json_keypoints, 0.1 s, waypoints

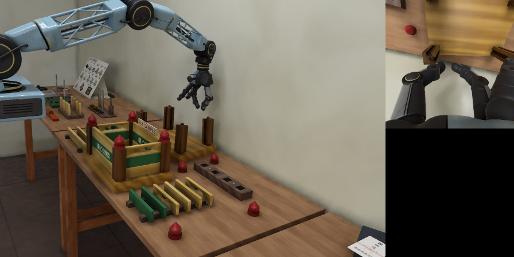R 958 98 233, 1 0 -100, -16 99 0, 13, tips 0 -23 176, 30 122 159, 0 14 178, -30 123 159. Base. Camera -97 -1284 648, 57 77 -30, 82 -57 7
{"arm": {"points": [957.7, 97.4, 352.5, 961.0, 81.5, 232.5, 955.6, 114.5, 232.6], "thumb": [0.0, -22.7, 176.0], "index": [30.3, 122.3, 159.2], "middle": [0.0, 14.1, 178.3], "ring": [-30.3, 122.9, 158.6]}, "base": [0.0, 0.0, 0.000]}

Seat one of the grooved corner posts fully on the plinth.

{"arm": {"points": [966.6, 37.3, 342.9, 970.9, 28.7, 222.9, 967.8, 48.4, 223.0], "thumb": [0.0, -13.6, 176.1], "index": [30.3, 123.9, 157.9], "middle": [0.0, 7.2, 178.3], "ring": [-30.3, 123.4, 157.6]}, "base": [-0.1, 0.0, 0.001]}
